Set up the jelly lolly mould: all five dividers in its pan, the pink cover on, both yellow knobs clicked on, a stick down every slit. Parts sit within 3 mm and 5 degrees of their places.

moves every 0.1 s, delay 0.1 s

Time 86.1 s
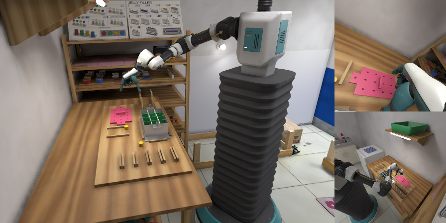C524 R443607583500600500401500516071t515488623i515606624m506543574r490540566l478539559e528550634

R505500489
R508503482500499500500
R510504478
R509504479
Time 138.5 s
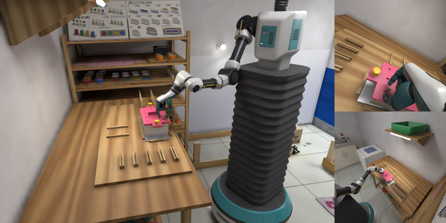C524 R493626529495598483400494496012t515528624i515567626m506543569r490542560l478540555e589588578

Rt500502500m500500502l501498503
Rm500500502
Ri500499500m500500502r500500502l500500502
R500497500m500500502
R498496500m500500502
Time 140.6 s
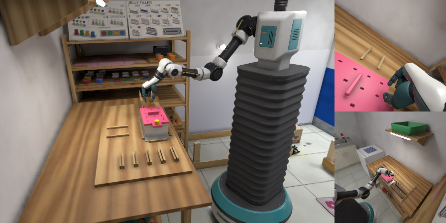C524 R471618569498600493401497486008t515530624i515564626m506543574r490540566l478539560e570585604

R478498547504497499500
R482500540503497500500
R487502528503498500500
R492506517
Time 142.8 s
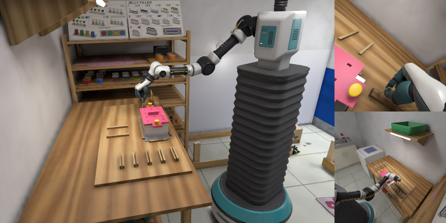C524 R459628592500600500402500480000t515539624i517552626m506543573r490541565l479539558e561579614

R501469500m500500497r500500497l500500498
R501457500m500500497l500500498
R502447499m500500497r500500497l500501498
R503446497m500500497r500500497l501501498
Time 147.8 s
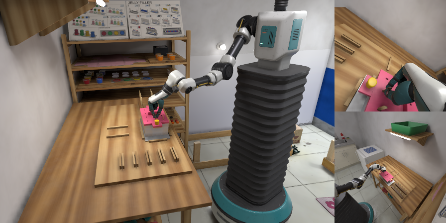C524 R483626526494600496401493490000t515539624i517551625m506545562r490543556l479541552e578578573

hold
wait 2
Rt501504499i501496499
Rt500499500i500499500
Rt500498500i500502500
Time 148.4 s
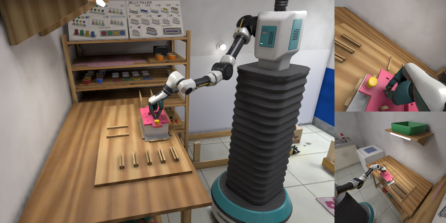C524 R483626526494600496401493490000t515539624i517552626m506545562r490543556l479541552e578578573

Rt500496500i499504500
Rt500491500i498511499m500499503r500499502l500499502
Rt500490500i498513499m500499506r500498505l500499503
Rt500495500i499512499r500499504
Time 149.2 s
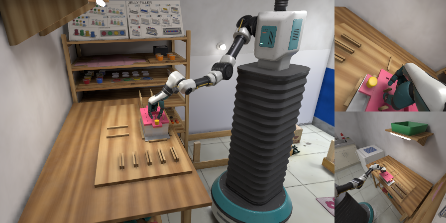C524 R483626527494600496401493490009t515529624i515565626m507543570r490540563l479538557e578578573

Rr500500502
R501496499m500501502l500500501
R499495499l500500501
R497494499r500501501
R496494500m499501501l500501501
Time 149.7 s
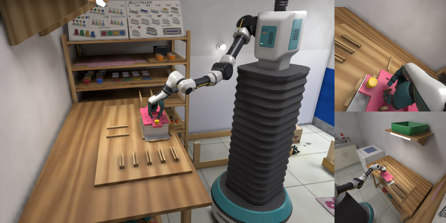C524 R482626526494600496401493490008t515530624i515563625m507543573r490539565l479538559e578578573

R497490500
R500485500
R501481505
R501482514
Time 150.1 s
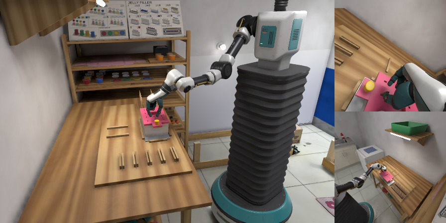C524 R481624526494600496401493490008t515530624i515563625m506544574r490540566l479539559e577577573

R500486528500499499500
R499492542499498499500
R498496551499498498500
R498499557500498498500
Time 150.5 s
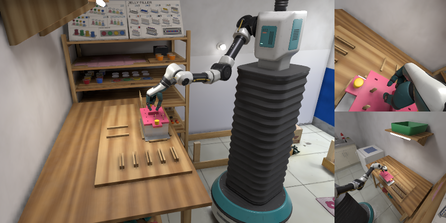C524 R480618535494600495401494489008t515530624i515563625m506544574r490540566l479539560e577581579

R498497558500498498500
R499498557500497499500
R499498556500497499500
R499499556500498498500
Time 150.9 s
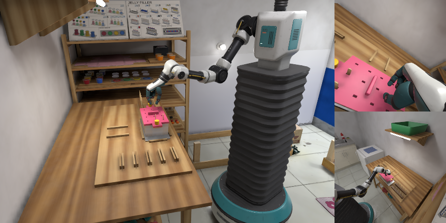C524 R479618558496600494401496486008t515530624i515563625m506544574r490540566l479539560e576588596

R498498557499498498500
R498498557499498498500
R498498558
R498497556500498499500
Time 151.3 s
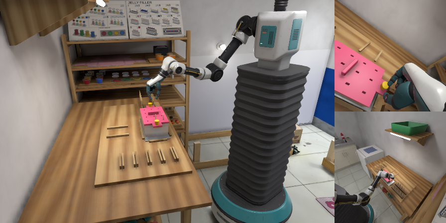C524 R478618580499600493401498483008t515530624i515563625m506544574r490540566l479539560e575590618

R499498551500498499500
R499499542500498498500
R500503530
R500507518
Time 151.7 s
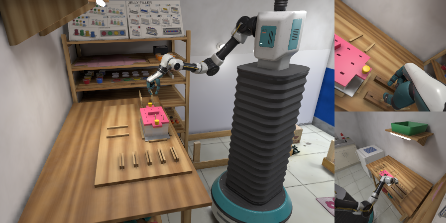C524 R477618600501600493402500481008t515530624i515563625m506544574r490540566l479539560e574585639

R501508508
R501504503
hold
hold
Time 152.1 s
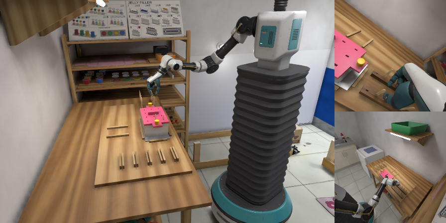C524 R477621606502600493402500480008t515530624i515563625m506544574r490540566l479539560e574584644

R501506499t500504500i500495500
R501512498
R501517498t500504500i500495500
R501515498t500504500i500495500
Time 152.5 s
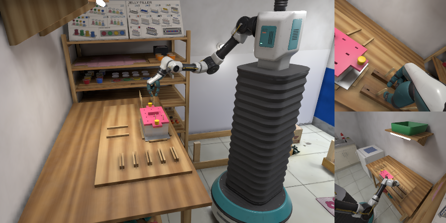C524 R477624606502600493402500480003t515533624i516559626m506544574r490540566l479539560e575585643

R501510499t500504500i500495500
Rt500504500i501495500
R501499500t500504500i501494499
Rt500504500
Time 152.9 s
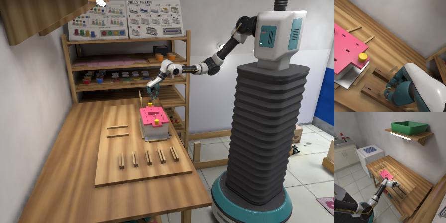C524 R477628605502600493402500480000t515537624i516554626m506544574r490540566l479539560e576586641

Rt500502500i500498500
R501497499t500504499i500496499r500500499
R501491499t501507497i501491497m501500497r500500497l500500497
R501483499t501508497l501500497
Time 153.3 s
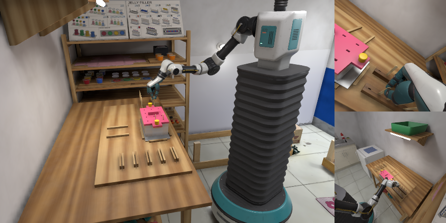C524 R477628605502600493402500480000t515539625i516552626m506544574r490540566l479539559e576586641

R501471499t501509497i502490497m500500497r500500497
R501462497m500500497r500500497l501501498
R500456487m500500497l500500498
R500455475t501509497m500500497r500500497l500500498
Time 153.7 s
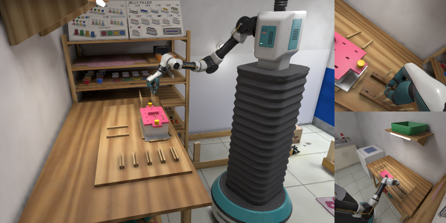C524 R477617605501600493402500481000t515539624i517551626m506544570r490540562l479540556e574584644

R499458462i501492497m500500497r500500497l500500498
R499464455500500500500
R498472449499501500500m500500497r499501497l500501498
R498479445499502501500
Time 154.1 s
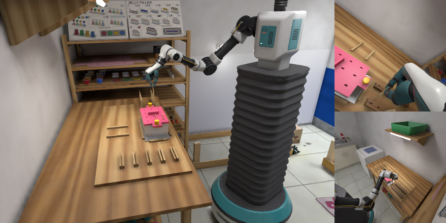C524 R476602590501600493402500481000t515539624i517551626m506544566r491540559l479540554e568583632

R498488443499502501500m500500497l500501498
R499494443500503502500
R499497443500503502500t502509497m500501498r500501499l500501499
R499498442499504502500
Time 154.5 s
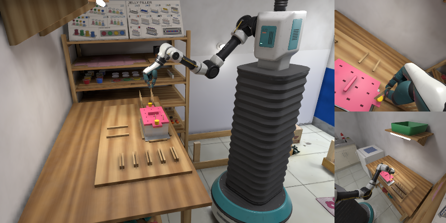C524 R475598568500600492401498484000t515539624i517551626m506544563r490541557l478541552e567583607

R499498441499504502500
R499498443499504502500r500502499
R499498443499503502500
R499498444499503502500
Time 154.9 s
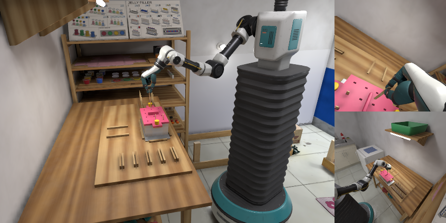C524 R474598546497600491401497489000t515539624i517551626m506545563r490543556l478542551e568578586

R499500449499503502500
R499502459499503502500
R500507473
R501510485499501501500
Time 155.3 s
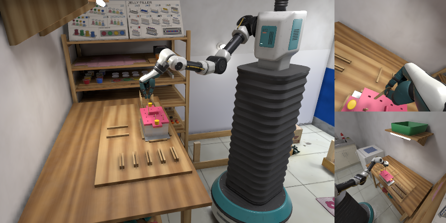C524 R473599527495599490400495493000t515539624i517551626m506545562r490543556l478542551e569569573

R502507495
R502502499
hold
hold
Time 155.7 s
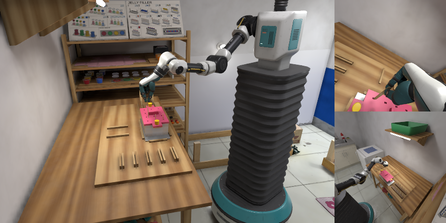C524 R473602525495599489400494493000t515539624i517551626m506545562r490543556l478542551e569568571

Rl501499501
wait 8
R502500500500502503500
R502501500500503506500
R503503499
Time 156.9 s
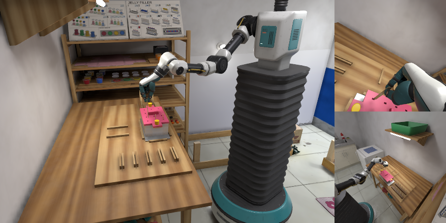C524 R473602525492599489400492495000t515539624i517551626m506545562r490543556l479541552e569568571

R502503499
R502506500
R502507500
R501508500
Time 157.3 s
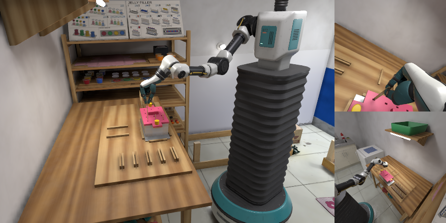C524 R473605525490599490401489496000t515539624i517551626m506545562r490543556l479541552e571570571

R501508500
R501513500
R502519500
R502527500
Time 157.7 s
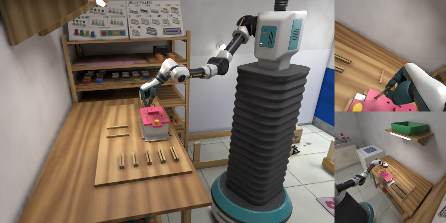C524 R473610525490599490401489496000t515539624i517551626m506545562r490543556l479541552e571571571

R501532500
R501532500
R501526500
R501517500
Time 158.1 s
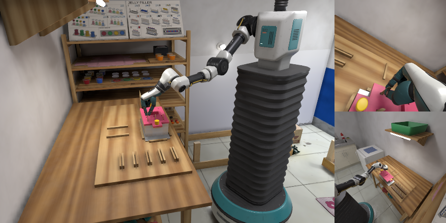C524 R472622525490599490401489496000t515539624i517551626m506545562r490543556l479541552e571571572

R501510500
hold
R502500500
hold
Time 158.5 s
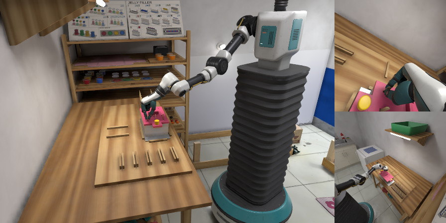C524 R472626525489599489401489496000t515539624i517551626m506545562r490543556l479541552e570570572

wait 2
Rt501507498i501494498l500499501
Rt500502499i500498499l500500501
Rt500499500i500501500l500501500
Rt500496500i500503500l500501500
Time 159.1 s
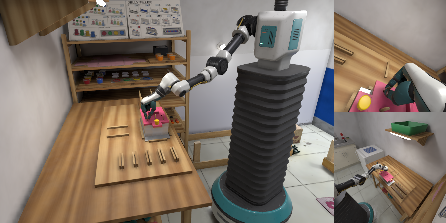C524 R472626525489599489401489496000t515539624i517552626m506545562r490543556l478540552e570570572

R502498500t500495500i499505500
Rt500490500i498512499m500499505r500498503l500500502
Rt500494501i498510500m500500505r500499503l501498505
Rt500497500i499506500m500499508r500499505
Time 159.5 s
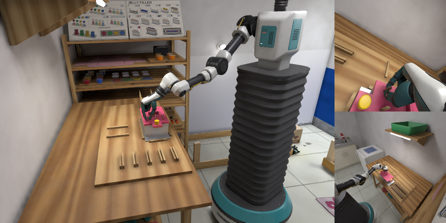C524 R472627525490599490401489496000t515535624i517555626m506545563r490544556l478541552e570570572

Rr500499503l500500503
Rm500501504r500497504l500500502
R501497500m500500502r500498504l500500502
R500496500m500500502r500499505l501499502
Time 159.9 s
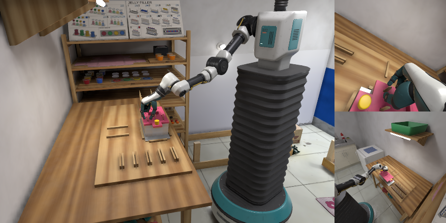C524 R473626525490599489401489496008t515531624i515564625m506544571r490541561l478540557e570570572

R498495500r500500502
R497494500m500500502r500501502l501500501
R497492500
R498487500
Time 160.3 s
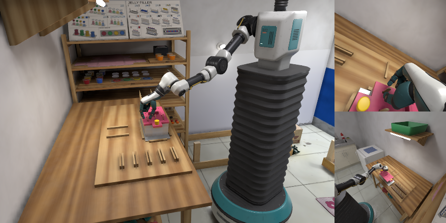C524 R471625525490599490401489496007t515531624i515564625m507544573r490540565l479539559e569569572

R500483501
R500481508
R499483519
R495488534501498499500
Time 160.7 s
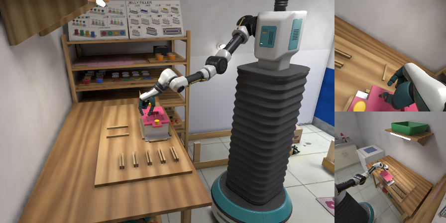C524 R470620525489599489401489496007t515531624i515563625m507544574r490540566l479539560e569570572

R493494546502497498500
R491497554503497498500
R492498555503497498500
R492498555503496498500
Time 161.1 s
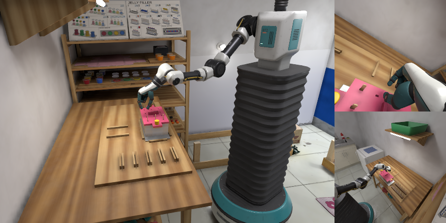C524 R468618539491599491401491494007t515531624i515563625m507544574r490540566l479539560e569576582

R492498555503496498500
R491498555502497498500
R491498555502497497500
R491498556503497498500
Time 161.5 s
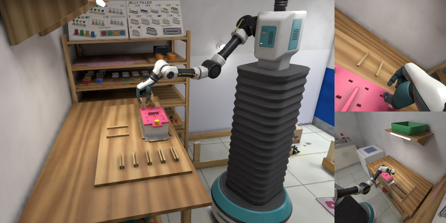C524 R464618563494600494401494488007t515531624i515563625m507544574r490540566l479539560e566580596

R491497556503497498500
R492498555502497498500
R492498552502497498500
R494499545502497498500
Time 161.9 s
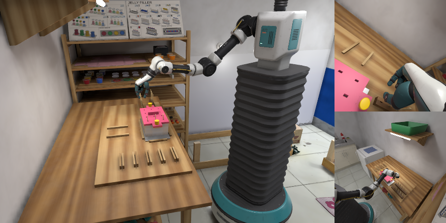C524 R460618585498600497401497484007t515531624i515563625m507544574r490540566l479539560e562580612

R495500536502497498500
R498505523
R499507513
R501506504
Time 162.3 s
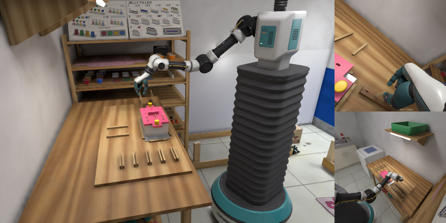C524 R457619600500600500402500480007t515531624i515563625m507544574r490540566l479539560e560577621

hold
hold
R502498500
hold
R501502500t500504500i500495500
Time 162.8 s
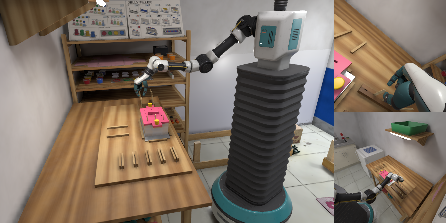C524 R457621601500600500402500480007t515531624i515563625m507544574r490540566l479539560e560577621

R501508499
R501514499i500495500
R502516499t500503500i501494500
R502512499500501501500t500503500i501495500
